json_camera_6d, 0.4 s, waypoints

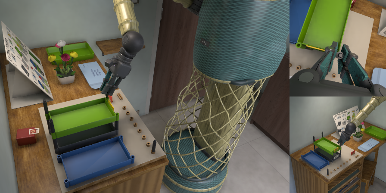R -160 -30 1070, -49 80 35, -46 -58 67, 13. Base. Camera 838, 8 -78 -62
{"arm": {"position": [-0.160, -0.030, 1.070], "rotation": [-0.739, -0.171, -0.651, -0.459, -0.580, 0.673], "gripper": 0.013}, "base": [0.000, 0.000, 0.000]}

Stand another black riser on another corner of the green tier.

{"arm": {"position": [-0.160, -0.029, 1.072], "rotation": [-0.739, -0.172, -0.651, -0.458, -0.581, 0.673], "gripper": 0.000}, "base": [0.000, 0.000, 0.000]}
